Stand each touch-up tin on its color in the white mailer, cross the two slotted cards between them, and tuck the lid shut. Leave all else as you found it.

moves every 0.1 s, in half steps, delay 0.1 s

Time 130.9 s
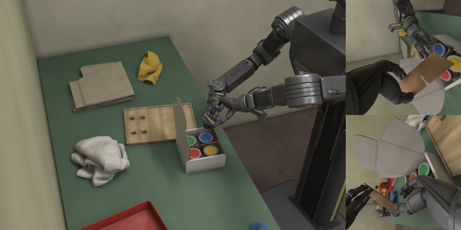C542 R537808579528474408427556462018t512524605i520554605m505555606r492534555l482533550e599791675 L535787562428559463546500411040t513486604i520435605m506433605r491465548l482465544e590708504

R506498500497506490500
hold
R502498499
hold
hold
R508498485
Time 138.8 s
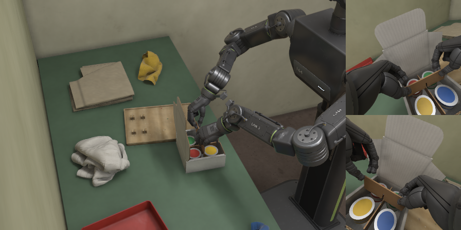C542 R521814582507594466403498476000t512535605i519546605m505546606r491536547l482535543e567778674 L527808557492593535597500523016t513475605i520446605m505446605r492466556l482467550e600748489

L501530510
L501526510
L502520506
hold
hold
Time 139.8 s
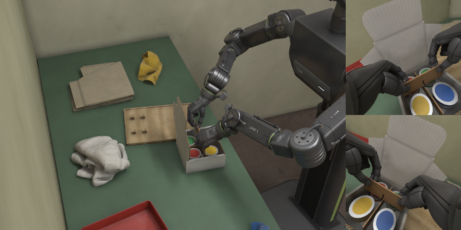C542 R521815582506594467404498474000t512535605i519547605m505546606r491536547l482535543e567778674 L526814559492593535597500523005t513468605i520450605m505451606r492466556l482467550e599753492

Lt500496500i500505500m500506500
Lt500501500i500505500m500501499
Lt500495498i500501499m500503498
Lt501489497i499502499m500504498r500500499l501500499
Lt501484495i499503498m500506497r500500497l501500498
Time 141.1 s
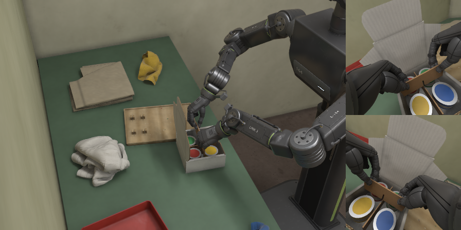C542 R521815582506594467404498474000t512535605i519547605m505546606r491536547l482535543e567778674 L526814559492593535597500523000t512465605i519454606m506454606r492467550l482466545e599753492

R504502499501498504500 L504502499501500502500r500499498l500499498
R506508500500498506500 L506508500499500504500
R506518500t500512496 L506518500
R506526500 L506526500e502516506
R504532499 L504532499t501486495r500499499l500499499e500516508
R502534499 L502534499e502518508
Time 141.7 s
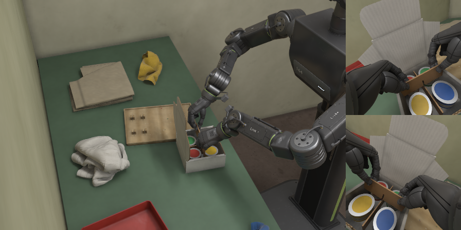C542 R521817582504594467404495473000t512535605i519547605m505546605r491536547l482535543e568778674 L527817559490593534597502523000t513465605i519454606m506454606r492466548l482466544e600755493

R502530499 L502530499e502516508
R502526499 L504526499e502516508
L502518499e502510506
R502510499 L502510499e501506504
Le501504502
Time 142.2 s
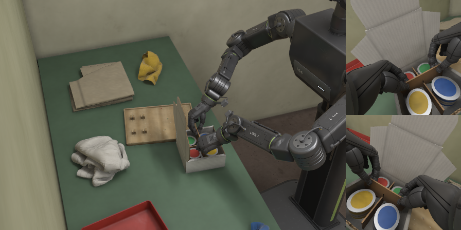C542 R521823582504594467404495473000t512535605i519547605m505546605r491536547l482535543e570780674 L527822559490593534597502523000t512465605i519454606m506454606r492465547l481465543e600758494

hold
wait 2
R502500499t501518492i499490496m499490495 Lt502481491i499509496m499510495r500499500
R502502499t502521491i498489496m499489495 L502502499t503478490i499510496m499511494
R502504499 L502504499i498510496m499512494
R502506499m499489494 L502506499501500502500
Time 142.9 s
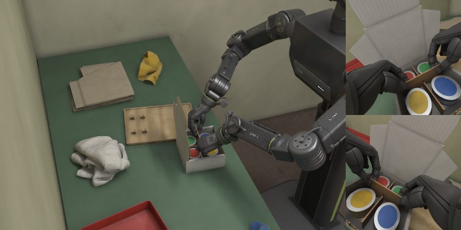C542 R521823582504594467404495473000t512536605i520546605m505545605r491536547l482535543e570781673 L527823559490593534597502523000t513464605i520454605m506454606r492464547l481465543e600758494

R502510499i498489495 L502510499i497509496
R502512499 L502512499
R502512499 L502512499
R502512499 L502512499
hold
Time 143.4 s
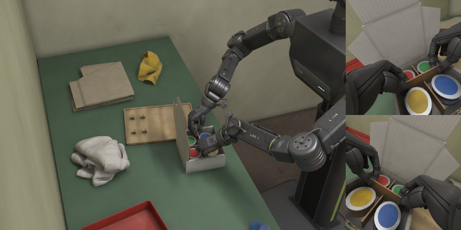C542 R521825582504594467404495473000t512535605i520546605m502545605r491536547l482535543e570781673 L527825559489593534597503523000t513465605i520454605m508455606r492464547l481465543e600760495

hold
hold
hold
R504502499t501521490m502490495 L502502499
R502504499 L502506499t502478490m496513493
R502508499 L502508499
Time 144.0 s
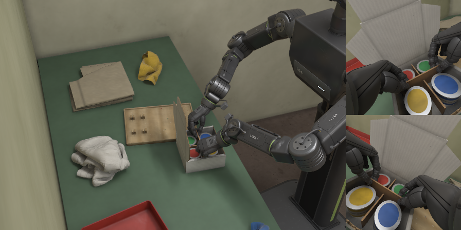C542 R521826582504594467404495473000t512535605i520546605m503545605r491536547l482535543e571782673 L527826559489593534597503523000t513465605i520454605m508455606r492464547l481465543e601760495

R502508499 L502508499
hold
hold
hold
hold
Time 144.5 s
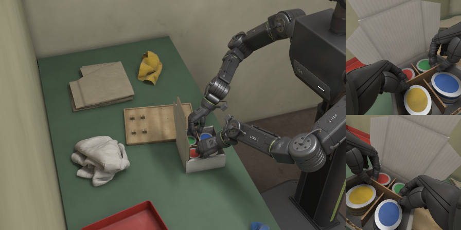C542 R521827582504594467404495473000t512535605i520546605m505545605r491536547l482535543e571782673 L527827559489593534597503523000t513465605i519454605m508455606r492464547l481465543e601761495

Rt500511496i499494498m500495498 Lt501488496i499504498m498507497
R502496499t499500500i500499500m500499500 L502496499t500501500i500501500m500501500
R502480499t500499500i500501500m500501500 L502484499i500499500m500499500
R502460499498502501500t500499500i500502500m500502500e485484506 L502470501e492478494
R500444506491506498500t500499499i500503499m500502499 L504462507495500495500i500499500
R496438518482512495500t500502500i500499500m500499500 L505462517487500491500t500500499i500498500m500499500
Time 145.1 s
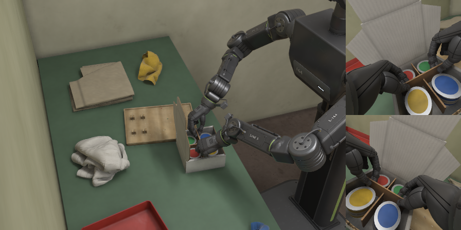C542 R521824582504594467404495474002t512533605i521548605m505547606r491536547l482535543e570781673 L526825559489593534597503523002t513467605i520453605m508453606r492464547l481465543e601760495

R488434539471516491500t500496500i500504500m500504500 L504468532477500485500t500508499i500492500m500493499r500500501l500500501
R477432560464520489500t500491500i500508500m500508500r500500501l500499501 L504476545468502482500m499493499r500501504l501502504
R465434578460522490500i499506500r500498505l501498504 L501488551463502477500t500506500i500496500m499496499r500501503l500501503
R457440586458524491500r500499504l500499503 L498496552460502475500t500501500i500501500m498500500r500502505l501502504
R448448584458524489500m500501500r501498504l501499505 L495502545465502478500l500500503
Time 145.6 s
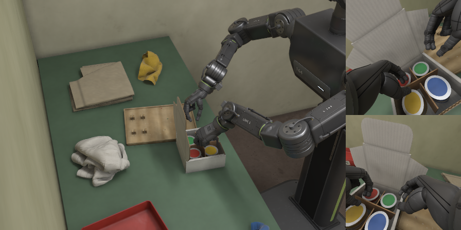C542 R517811591505585447401497487017t512525605i520555605m505555606r491534550l482534545e571771684 L527820566501598517597495522015t513474604i520446605m507447605r492465551l482466546e592753502

R442454578458524489500r501498503 L497502536473502484500i500502500r500501504l500500501
R431460560458524489500r500499503l501499503 L499502521483500490500r500500502l500500501
R424464541460524490500 Ll500500501
R427470520467520492500l500500501 Lr500500501l501501502
R437474505474516495500r500501501 L502498499500500500500
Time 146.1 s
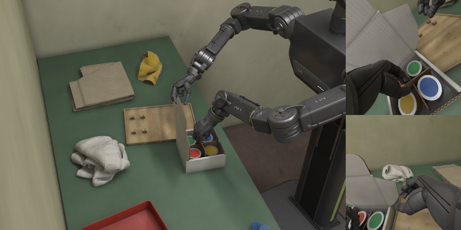C542 R503802603500566425400504503018t512524605i520555605m505555606r492533554l482533549e573758693 L526821571510599502597490523013t513473604i520448605m506448605r492466555l482467549e586751515

R458482497482510496500
hold
Rr500500501
hold
hold
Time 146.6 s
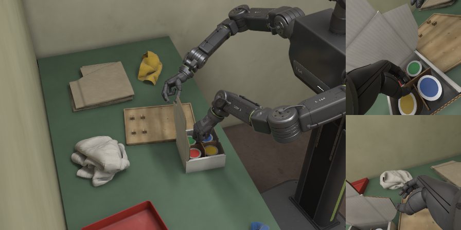C542 R496799603498558419401507508018t512524605i520555605m505555606r492534555l482533550e571760691 L526821571510599502597489523013t513473604i520448605m506448605r492466556l483467550e586751515

L502502508e502514508
L504506514e504522514
L504510514e506526513
L505514509e507528511
R504498499 L504512501e508528506
L505512495e510526499
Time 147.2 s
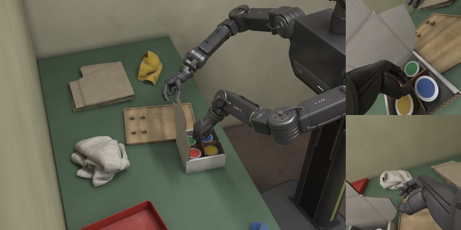C542 R496800603498558419401507508018t512524605i520555605m505555606r492534556l482533550e571760691 L526822573510599502597489523013t513473604i520448605m506448605r492466556l483467550e587754517

L504508491e512524497
L506508490e511524495
L505510488e513524494
L505510488m500498502e511522495
L506508490e509516495
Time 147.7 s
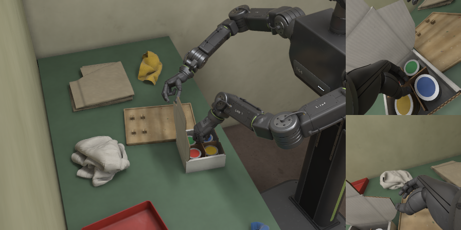C542 R496799603498558419401507508018t512524605i520555605m505555606r492534556l482533550e571760691 L527824572510599502597490523012t513473604i520448605m505450604r492466556l483467550e589759516

Lm500497503
Lm500496503
hold
hold
Lm500495502
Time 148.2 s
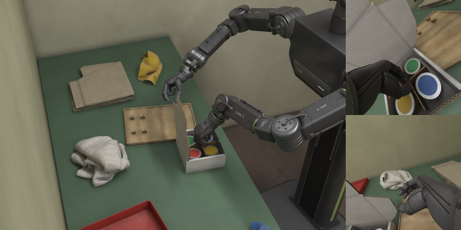C542 R496799603498558419401507508018t512524605i520555605m505555606r492534556l482533550e571760691 L527824571510599502597490523011t513473604i520448605m505450605r492466556l483467550e590760515

L504506499
L502508499m501495503e505514505
L502512499m501495503e508520506
L502516499e510526508
L502520499e511528510
L502522499m500495502e511528511
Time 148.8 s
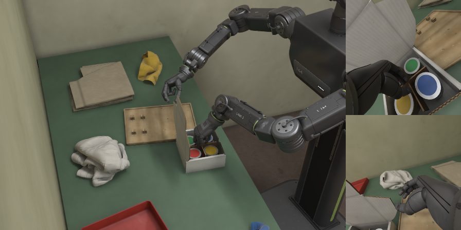C542 R496799603498558419401507508018t512524605i520555605m505555606r492534556l482533550e571760691 L527826571510599502597490523012t513473604i520448605m505449606r492466556l483467550e591763516

L502520499e511522510
hold
hold
Li501498501m501493503
Li501497502m501492503
